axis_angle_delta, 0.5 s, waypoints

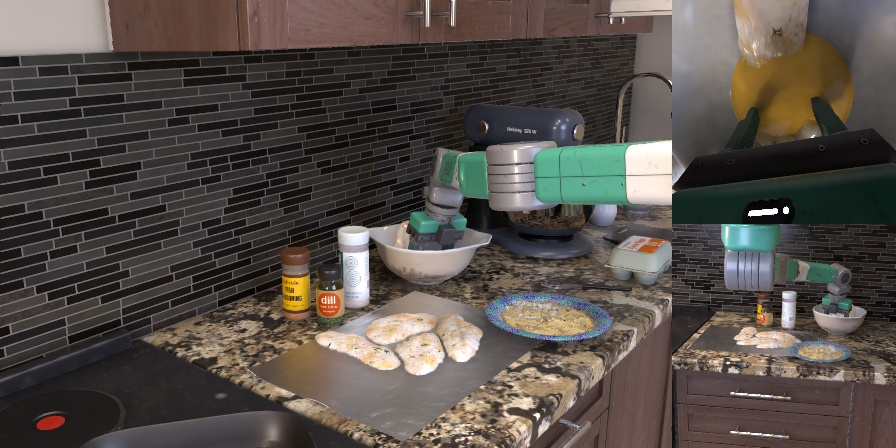R 675 -240 29, 28 -2 -96, -38 -92 -9, 70. Base. Camera -110 920 502, 64 -72 -26, -75 -66 -2

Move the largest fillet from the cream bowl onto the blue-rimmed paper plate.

position: -0.2 -0.3 -1.0; rotation: -0.92 0.40 -0.01 3.1; gripper: 5.2
base: 0.0 0.0 0.0
